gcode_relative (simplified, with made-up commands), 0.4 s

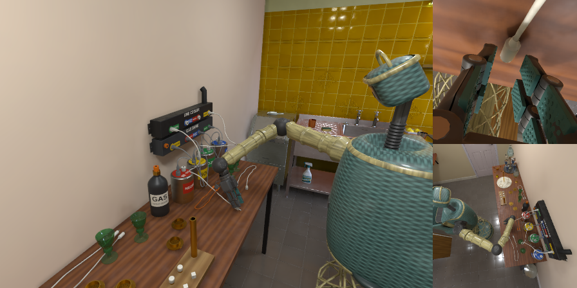R 633 -108 49, -50 3 -87, -6 -100 0, 30. Base. Camera 256 916 804, 42 -84 -35, -89 -45 1

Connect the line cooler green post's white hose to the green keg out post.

G91 G1 X1.6 Y0.0 Z-11.0 A-0.2 B0.1 C0.2 S29.6
